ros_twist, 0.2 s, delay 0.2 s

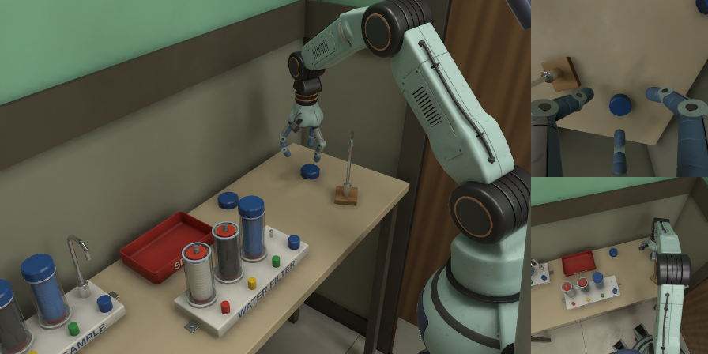R 409 -354 933, -1 0 -100, 82 -57 -1, 80, tips 0 -48 146, 42 24 146, -42 24 147. Base. Camera 125 817 1619, 27 -80 -54, -95 -31 -2

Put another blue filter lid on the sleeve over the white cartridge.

twist: {linear: {x: -0.006, y: -0.071, z: -0.123}, angular: {x: 0.03, y: 0.02, z: 0.34}}
gripper: {position: 0.081}
thumb: {thumb_x: 0.000, thumb_y: 0.000, thumb_z: 0.000}
index: {index_x: 0.000, index_y: 0.000, index_z: 0.000}
middle: {middle_x: 0.000, middle_y: 0.000, middle_z: 0.000}
cmd_vel: {linear: {x: 0.000, y: 0.000}, angular: {z: 0.00}}
